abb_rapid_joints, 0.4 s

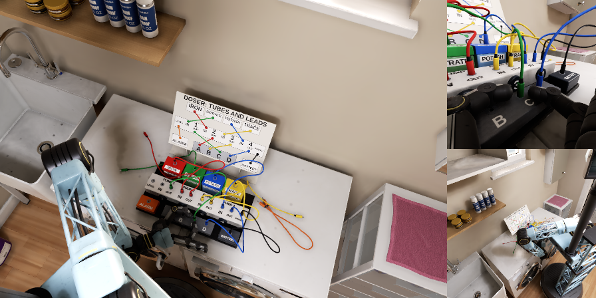R joints -68 95 -3 117 89 -87 123, 445 145 51, 92 -38 0, -38 -92 0, 22, tips 0 -26 157, 30 124 157, 0 20 160, -30 124 158. Torso joints 761. Base. Camera 169 -161 1401, 39 28 -88, 64 -76 5
MoveAbsJ [-68.2,95.4,-3.3,117.2,89.2,-86.8,122.7], vmax, fine, tool0;
g_MoveTo 22.4;
Set_thumb [0.0,-25.5,157.3];
Set_index [30.3,124.3,157.4];
Set_middle [0.0,20.2,159.9];
Set_ring [-30.3,124.1,157.6];
Set_torso [760.9];
Set_base [0.0,0.0,0.0];

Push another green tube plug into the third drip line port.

MoveAbsJ [-70.4,90.8,0.7,122.4,92.6,-88.7,123.1], vmax, fine, tool0;
g_MoveTo 19.8;
Set_thumb [0.0,-22.6,157.3];
Set_index [30.3,124.4,157.4];
Set_middle [0.0,20.3,159.7];
Set_ring [-30.3,125.3,156.3];
